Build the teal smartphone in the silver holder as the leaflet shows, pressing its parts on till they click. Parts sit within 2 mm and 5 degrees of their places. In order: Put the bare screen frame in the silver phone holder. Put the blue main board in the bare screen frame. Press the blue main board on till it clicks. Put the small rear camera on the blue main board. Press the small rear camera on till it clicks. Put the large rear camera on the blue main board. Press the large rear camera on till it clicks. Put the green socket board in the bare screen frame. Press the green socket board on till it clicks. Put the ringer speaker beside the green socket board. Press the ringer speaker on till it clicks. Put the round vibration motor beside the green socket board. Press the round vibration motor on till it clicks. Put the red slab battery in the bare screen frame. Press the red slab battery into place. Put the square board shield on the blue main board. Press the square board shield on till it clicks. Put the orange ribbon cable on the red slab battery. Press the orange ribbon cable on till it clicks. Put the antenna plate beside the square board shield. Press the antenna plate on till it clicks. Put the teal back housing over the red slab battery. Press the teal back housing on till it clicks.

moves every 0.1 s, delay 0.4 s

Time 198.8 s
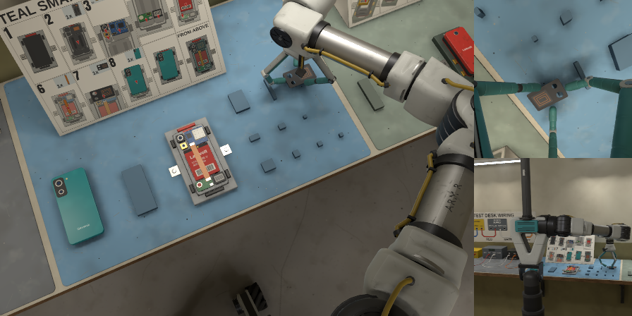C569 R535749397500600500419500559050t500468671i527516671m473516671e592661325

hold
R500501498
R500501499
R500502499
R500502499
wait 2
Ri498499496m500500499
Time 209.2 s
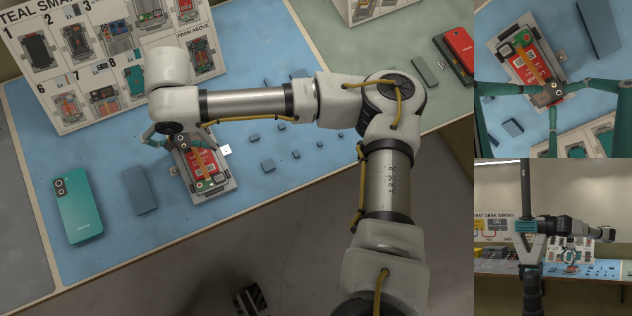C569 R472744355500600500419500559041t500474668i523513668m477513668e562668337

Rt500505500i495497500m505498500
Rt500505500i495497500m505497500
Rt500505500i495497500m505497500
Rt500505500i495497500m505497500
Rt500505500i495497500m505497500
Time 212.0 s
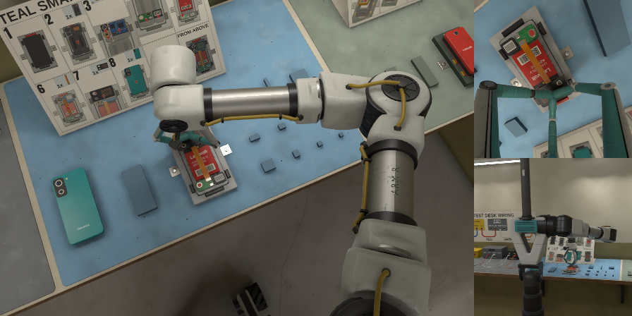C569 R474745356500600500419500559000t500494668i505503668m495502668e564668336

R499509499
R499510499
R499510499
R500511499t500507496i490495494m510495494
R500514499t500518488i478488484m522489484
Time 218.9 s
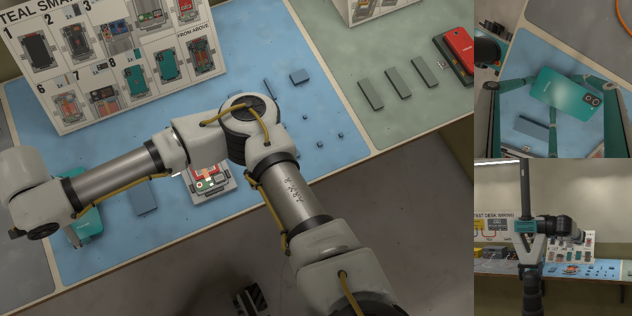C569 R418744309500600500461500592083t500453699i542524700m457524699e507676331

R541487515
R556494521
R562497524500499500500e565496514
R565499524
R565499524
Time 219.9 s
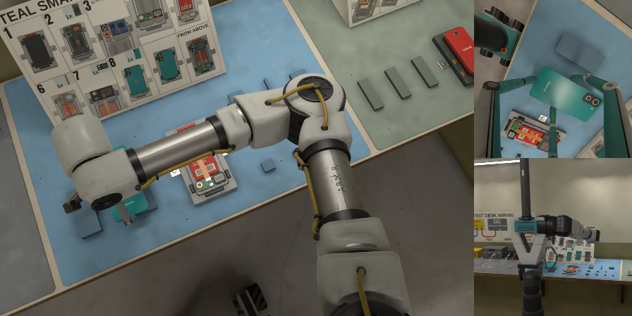C569 R445737321499600500460499592083t500453699i542524700m457524699e535672338

R556499521
R542501516
R528504510500500499500
R514503504
hold
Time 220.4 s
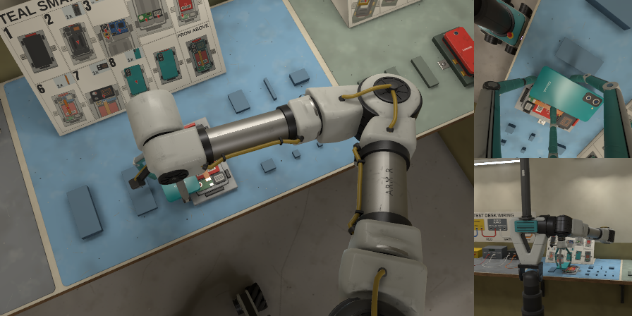C569 R472737331499600500459500591083t500454699i542524700m458525699e563670336

R501500500
Rt500506500i488496499m511494499
hold
hold
hold
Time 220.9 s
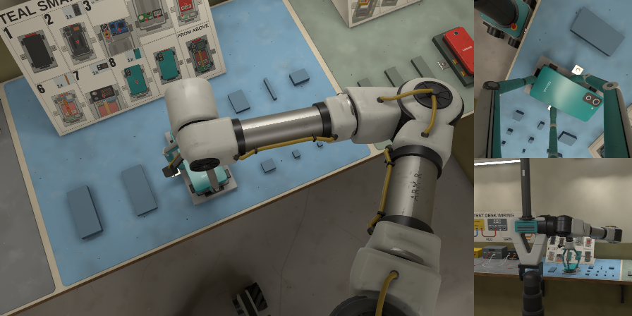C569 R483738336500600500459500591083t500454699i542524700m458525699e575667333

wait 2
R499500496502500498500
R498501495502500496500
R498502495503500496500
R498502497502500496500m512496499
R499502498
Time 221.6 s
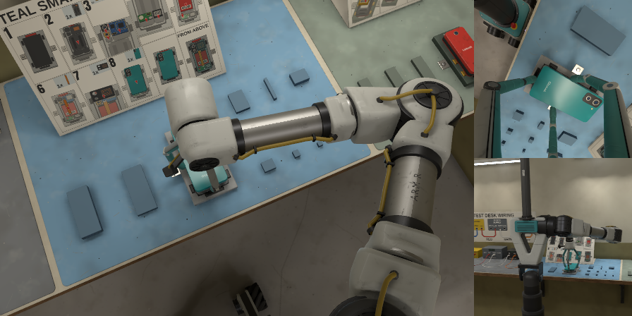C569 R484738337500600500459500591083t500454699i542525700m457524699e575667333

R499502498
R500501499
hold
R501500499
R502500499
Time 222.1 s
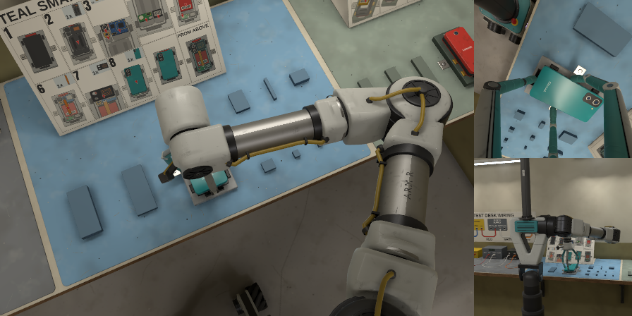C569 R483740336505600503459500591083t500454699i542525700m458525699e571668334

R502500500500500502500
R501500500499500503500
R501501499498500504500
R500502499498500504500
hold
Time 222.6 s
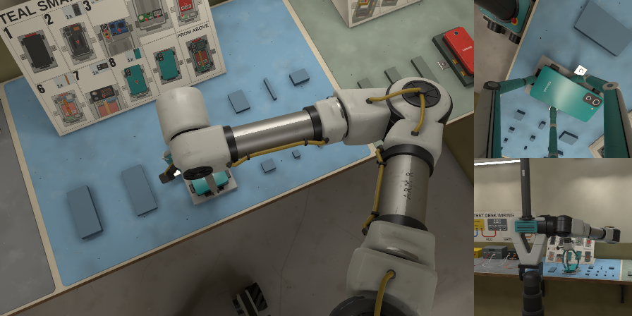C569 R484740336505600503459500591083t500454699i542525700m458525699e571669334

R499501499
hold
R499501498
hold
Rt500504500i491496499m509496499
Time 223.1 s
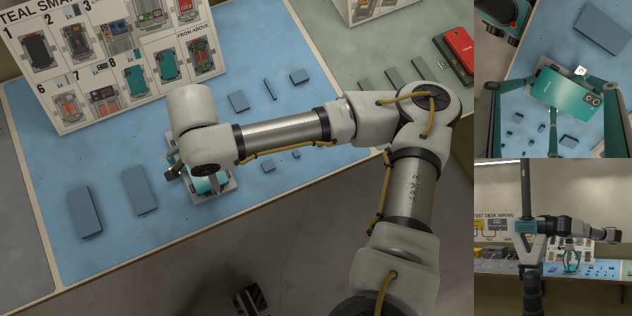C569 R484741336500600501459500591083t500454699i542525700m458525699e575669332

Rt500501500i497499500m503499500
Rt500499500i501500500m499500500
Rt500499500i501501500m499501500
Rt500498500i502501500m499501500
Rt500497500i502501500m498501500
hold
Rt500497500i500499500m499500500
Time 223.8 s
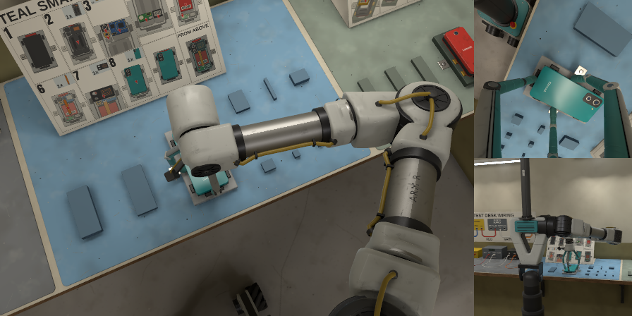C569 R484742336500600500459500591085t500453699i543526700m457526700e575669332

Ri499500500m501500500
R499497499i499500500
R499495499
R499493499
R500492499t500499500i500499500m500499500
hold
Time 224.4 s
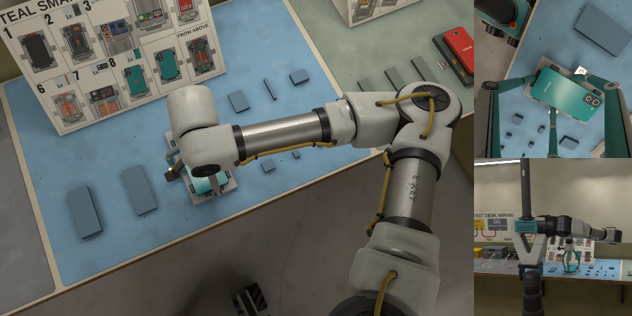C569 R484742336500600500459500591090t500450699i545526700m455527699e575669332

hold
hold
R499498499
hold
hold
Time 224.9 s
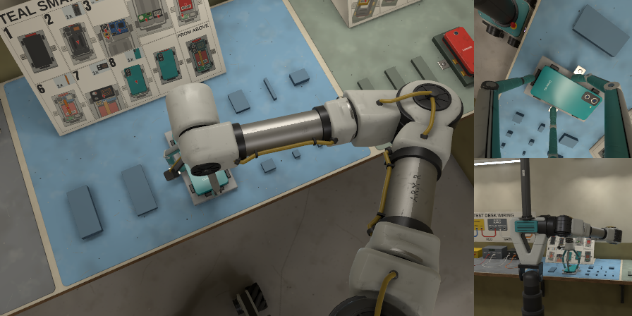C569 R484740336500600501459500591090t500449699i545526700m455526699e575668332

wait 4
R498499503t500505500i495497500m505497500
R496498509i491495497m509495497
R493498515t500505500i496498500m504497500
R492498519t500505500i496498498m504497499
R492498519499500500500t500505498i498499499m502499499
R493498516t500507499i487492496m513493496
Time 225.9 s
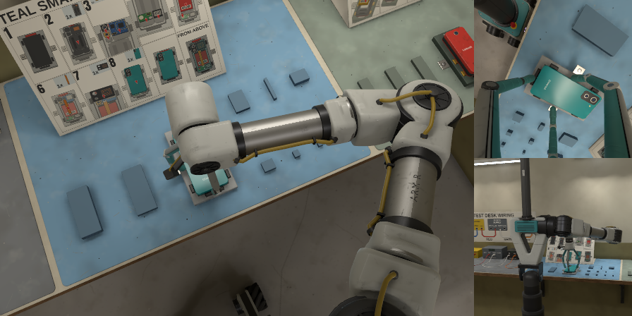C569 R484740336500600501459500591085t500451699i542524700m458525699e575668332

R495501510t500501498i499499499m501500499
R497505505i502501500
R499508501t500498499
R499509499
R500511499
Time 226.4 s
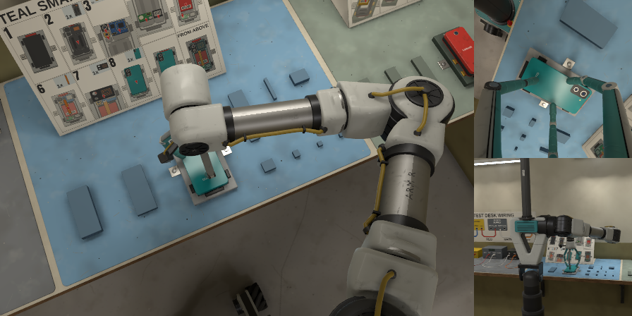C569 R481739344500600499459501591061t500460698i531518696m469518696e572668334

R500514499i502502501
R500517499m498502501
R500519498t500502501i503503502
R500519498i503504502m498503502
hold
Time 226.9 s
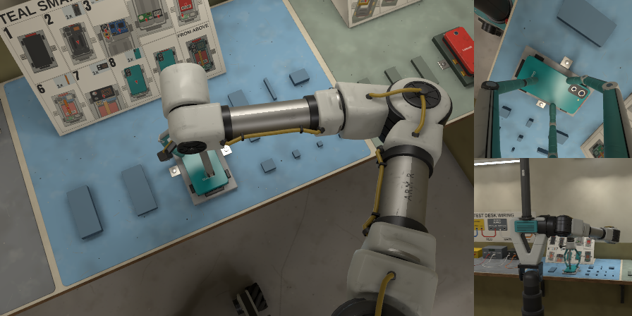C569 R480740345500600500459500591068t500458696i534519696m465519696e571669334

Ri504505503
Rt500503502m497504503
hold
Ri505506503m497504503
Rm497504503
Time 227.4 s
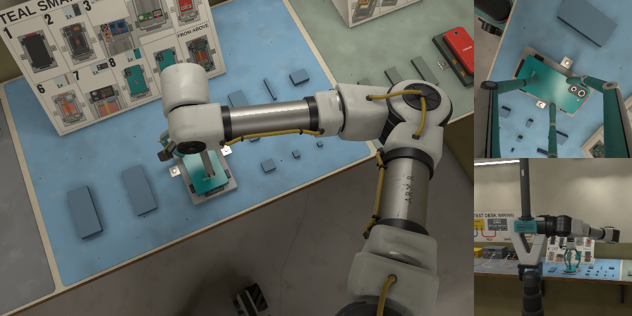C569 R480741345500600500459500591068t500458696i534519696m465519695e571669334

Ri506506503
R500516499m496504503e503502498
R499510499m496505503
R500499499t500496504i512510505m490508505
R500484499t500489504i519514505m483512505
R508470501504500500500t500480503i527518503m476516503
R520459505510500500500t500483500i519511500m483510500
R534460508516500500500t500491498i503500498m496501498
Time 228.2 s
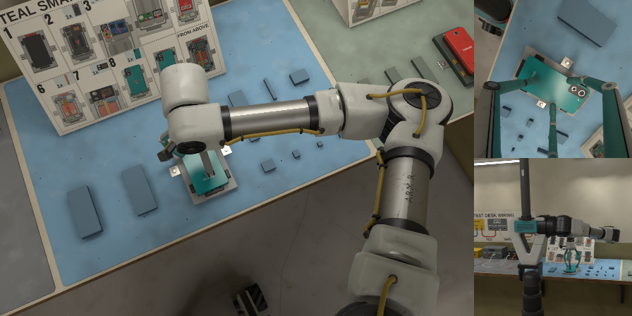C569 R480740345500600500459500591068t500459698i534520697m465520697e570668334

R543473511520500500500t500498498i495495498m503496498
R549485514523500500500i494494499
R551492515524500500500
R544493512521500500500i499499500
R530495508515500499500
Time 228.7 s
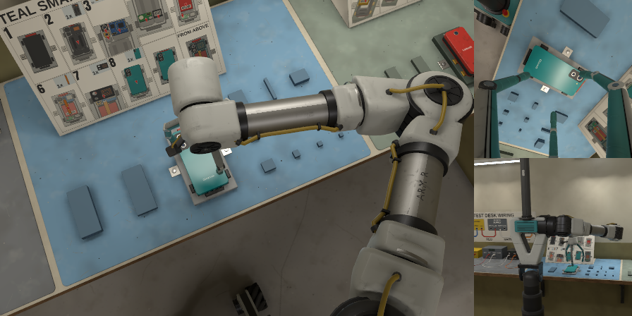C569 R487729348500599511459490591117t500438700i558535700m444534700e576663333

R517497504509500499500
R509498502505500499500
R507498501504500500500
R506498501503500500500
R507499501504500500500
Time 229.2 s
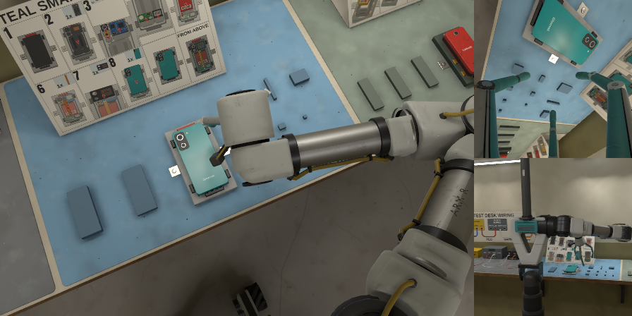C569 R505725356499592538459465584110t500438699i553531700m447531699e595661323

R506499501
R505499501504500500500e508508491
R506499501504500500500e508517488
R506499502504500500500e508525486
R501497502504498500500e501538485
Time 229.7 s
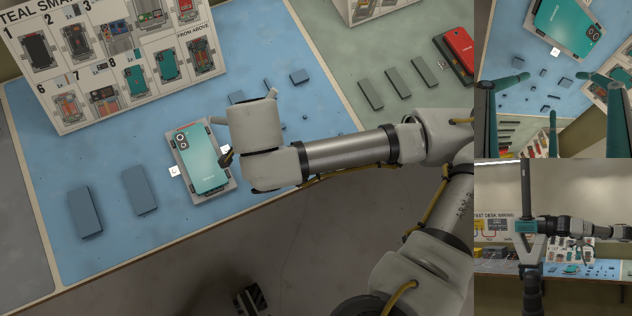C569 R508725357499590543459460582110t500438699i553531700m447531699e599661320

R498496502505497500500e495555481
R503497501504499500500e492568473
R512499502505502500500e489580461
R521500503506503499500e483588448
R525500504508503499500e479585441
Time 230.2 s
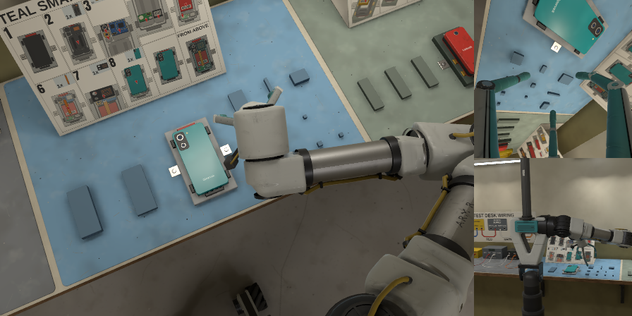C569 R509724359498588548458456579110t500438699i553531700m447531699e601668317

R526500505509503499500e478573441
R525499505510502499500e480559444
R527499507512502499500e481552441
R534498510517501499500e482549427
R543497513521501498500e495536419
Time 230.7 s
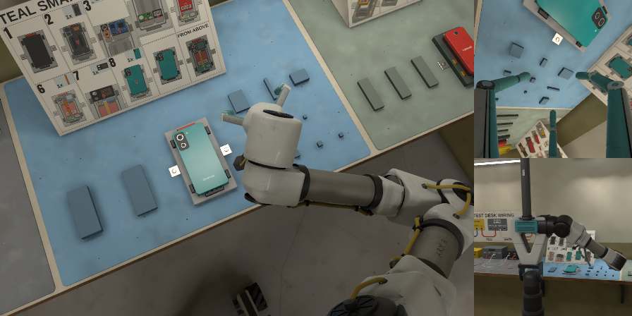C569 R514724361497584554458450576110t500438699i553531700m447531699e595700302

R547497514523501498500e513517420
R544496513521501498500
R533496511517501498500
R521496507512500499500
hold
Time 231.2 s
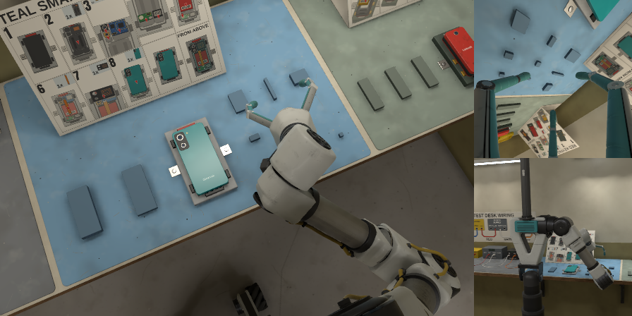C569 R528723366498572569460436565110t500438699i553531700m447531699e587722275

R504498501
hold
hold
hold
hold
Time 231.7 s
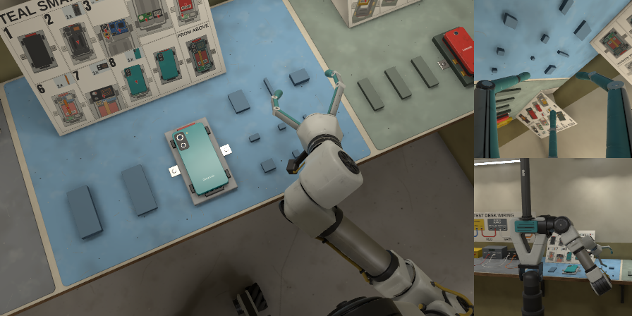C569 R539721371499558581459425553110t500438699i553531700m447531699e595722256

hold
R498499498
hold
hold
hold
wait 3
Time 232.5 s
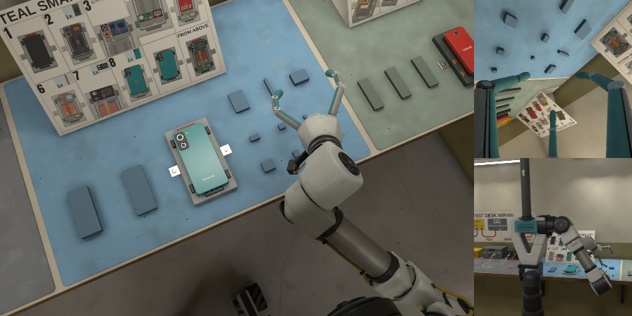C569 R539721371499558582459425552110t500438699i553531700m447531699e595722255

hold
hold
hold
hold
hold
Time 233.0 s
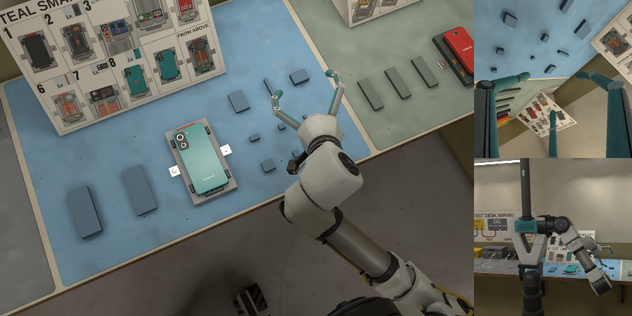C569 R539721371499558582459425552110t500438699i553531700m447531699e595722255

hold
hold
hold
hold
hold
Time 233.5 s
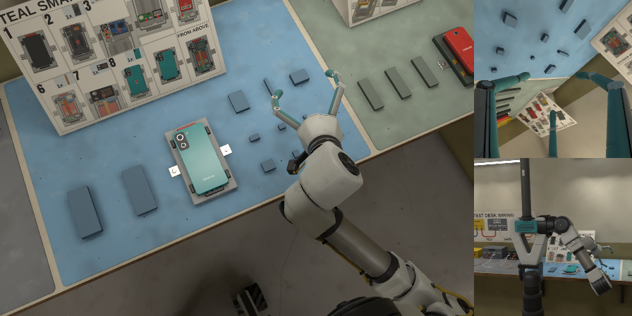C569 R539721371499558582459425552110t500438699i553531700m447531699e595722255

done
